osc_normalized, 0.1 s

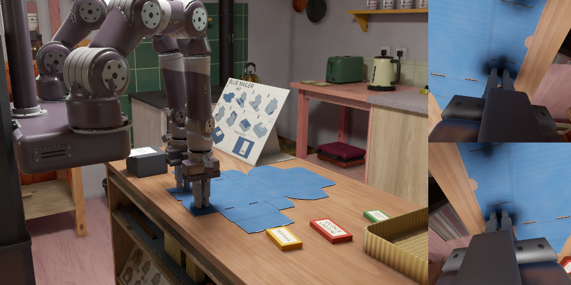R 357 -67 22, 0 0 -100, 100 -6 0, 12. L 370 80 22, 0 1 -100, -100 6 0, 13. Base. Camera -184 -1110 516, 47 84 -26, 87 -49 -1

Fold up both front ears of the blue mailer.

[0.006, -0.010, 0.115, 0.000, 0.000, 0.000, 0.74, 0.008, 0.009, 0.115, 0.000, 0.000, 0.000, 0.72, 0.000, 0.000, 0.000]
